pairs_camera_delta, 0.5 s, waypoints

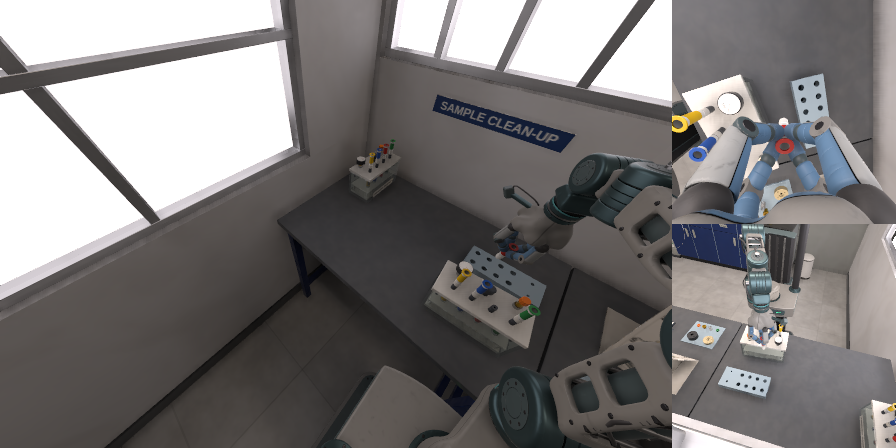R 457 64 585, 5 53 84, 98 15 -15, 8, tips 0 -12 156, 13 0 156, 0 14 157, -14 0 157. Base. Camera 733, 0 -65 -76

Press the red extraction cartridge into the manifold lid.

position x=-40 y=+73 z=-76 rotation rx=-7.6 ry=-5.3 rz=-3.7 grip=-8 thumb thumb_x=+0 thumb_y=+34 thumb_z=-28 index index_x=-48 index_y=+0 index_z=-51 middle middle_x=+0 middle_y=-50 middle_z=-52 ring ring_x=+50 ring_y=+0 ring_z=-51 | base forward=+0 left=+0 turn_left=+0.0
